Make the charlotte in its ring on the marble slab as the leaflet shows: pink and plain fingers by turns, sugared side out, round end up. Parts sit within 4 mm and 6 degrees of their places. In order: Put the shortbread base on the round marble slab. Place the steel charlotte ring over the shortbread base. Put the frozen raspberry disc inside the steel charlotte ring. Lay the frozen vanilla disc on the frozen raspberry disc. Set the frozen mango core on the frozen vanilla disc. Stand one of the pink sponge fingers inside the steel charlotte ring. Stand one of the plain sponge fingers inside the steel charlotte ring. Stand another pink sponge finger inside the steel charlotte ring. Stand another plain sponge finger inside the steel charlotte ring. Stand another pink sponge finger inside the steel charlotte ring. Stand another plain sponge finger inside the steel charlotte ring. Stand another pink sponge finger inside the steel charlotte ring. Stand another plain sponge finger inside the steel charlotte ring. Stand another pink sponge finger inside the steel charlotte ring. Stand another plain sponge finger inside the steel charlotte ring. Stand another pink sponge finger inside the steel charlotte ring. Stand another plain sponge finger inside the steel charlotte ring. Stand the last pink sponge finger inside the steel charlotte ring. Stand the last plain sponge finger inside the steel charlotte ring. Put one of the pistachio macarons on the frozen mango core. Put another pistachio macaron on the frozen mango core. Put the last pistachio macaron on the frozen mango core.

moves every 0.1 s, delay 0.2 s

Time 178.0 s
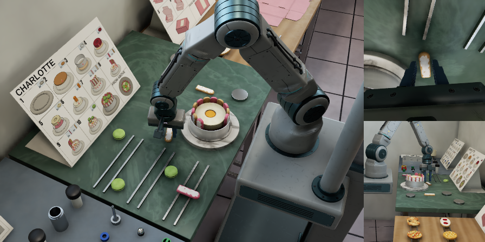C547 R488760477503598521401500515031e529628444

hold
hold
R500499500500500500491
hold
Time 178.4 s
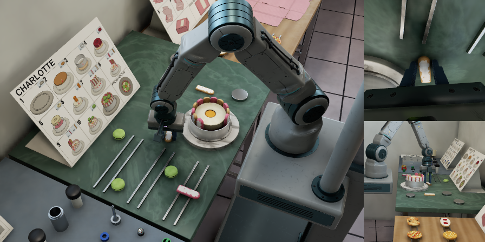C547 R488763477503598521401500515031e526630444

hold
hold
hold
hold
R500493500
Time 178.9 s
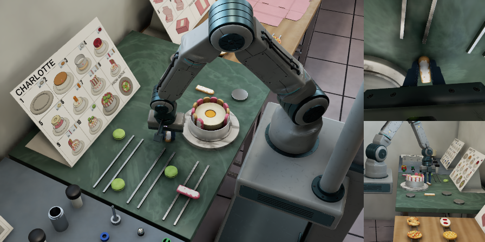C547 R488763477503598521401500515022e526630444

R501485500500498498500
R506479499500491493500
R510477498500483488500
R515475497500474482500
R519474497499468477500
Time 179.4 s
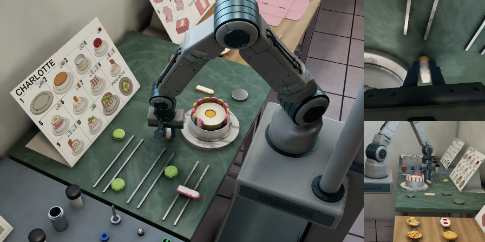C547 R489758477506598521401504510022e530627444

R522473498499463473500
R524474498499460470500
R524474498499458469500
R524475498499459468500
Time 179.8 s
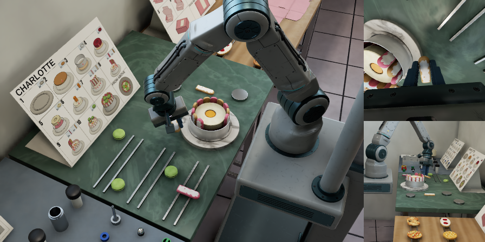C547 R496747476525593526411533469022e534624446

R522476499500460468500
R522477499500460467500
R521478499501461466500
R521479499502462465500
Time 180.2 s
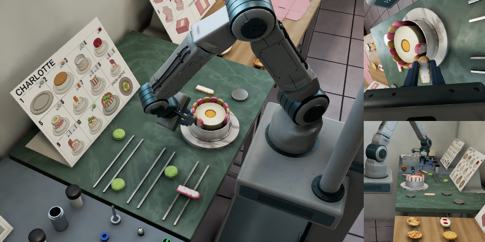C547 R505737475543578545463561430022e536623444

R520481499504463465500
R519482499505463465500
R519485499506465465500
R517490499508467466500
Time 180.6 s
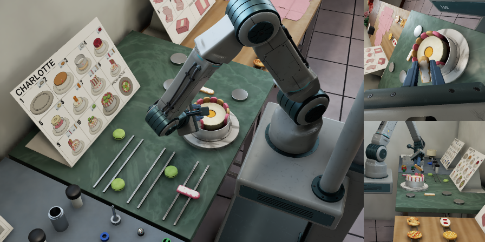C547 R513728474544555571534562430022e537624440

R515498498509470469500
R512505497509475473500
R509512498507483482500
R505516500504491491500
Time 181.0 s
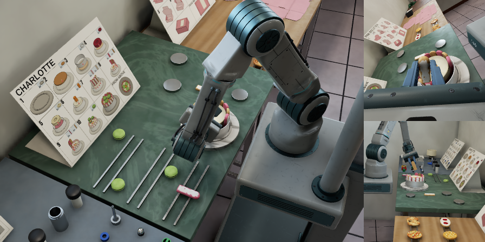C547 R520724473526530592585538464022e537626433

R502512500502497497500
hold
R500500500500500500500
hold
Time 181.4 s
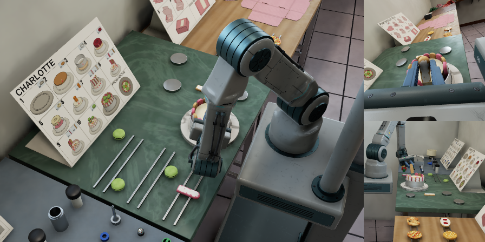C547 R523729472514519597595523482022e532632425

R500501501
R500505500500503501500
R499510500500505501500
R498515501500506501500
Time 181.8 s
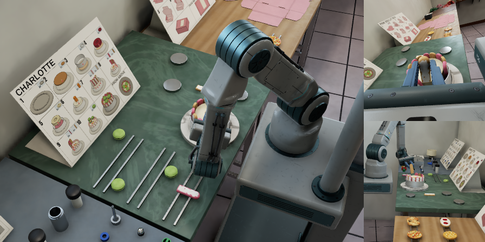C547 R523729473514519597596523482022e532632425

R499518502500504500500
R499516501500502500500
R499514499500501500500
R499516499
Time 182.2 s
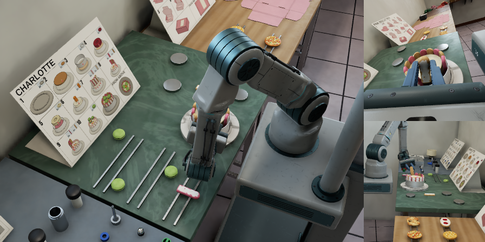C547 R522735473520519596594524475022e526637424

R500518500499501500500
R500516501
R500511501500501500500
hold
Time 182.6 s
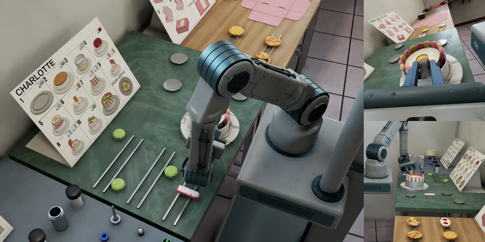C547 R522741473521519596594524474022e522643421

hold
hold
R501500500500500500504
R500500500
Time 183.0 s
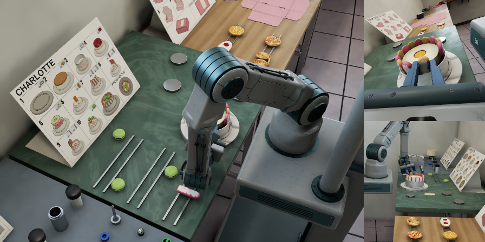C547 R522744473522519596593524473022e520646421

hold
hold
hold
hold
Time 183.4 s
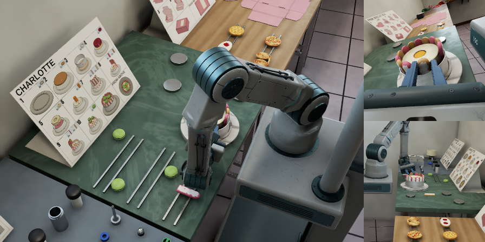C547 R522744473522519596593524473026e520646421

R500498500
R500495501
R500493501
R499493501
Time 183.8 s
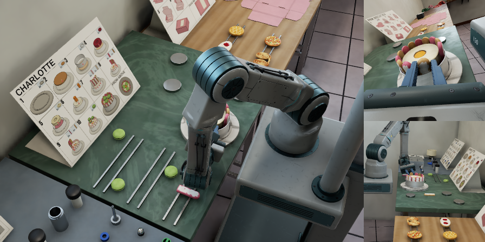C547 R522744473522519596593524473026e520646421

R499494500
R498495500
R497495501
R496495501
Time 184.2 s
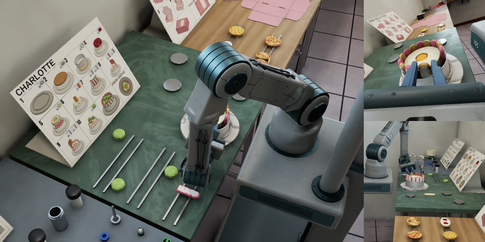C547 R521741473522519596593524473026e521643422

R497492501
R497488501
R495484500499500503500
R491482498497500507500
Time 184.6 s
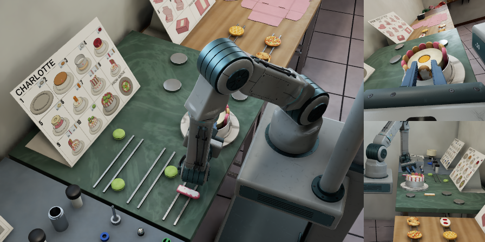C547 R520739473522519596593524473026e523641423

R479489494494500517500
R467498490490500527505
R455507486486502535500
R449511484482504539500
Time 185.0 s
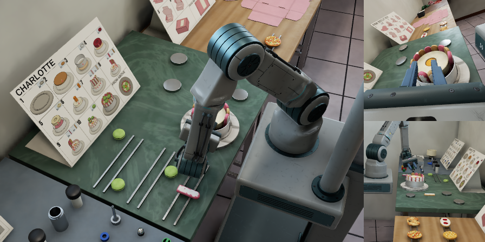C547 R516733473520525595590533472026e528634427

R446514483480507540500
R446516482478510539500
R446517481476513538500
R446517482474514536500
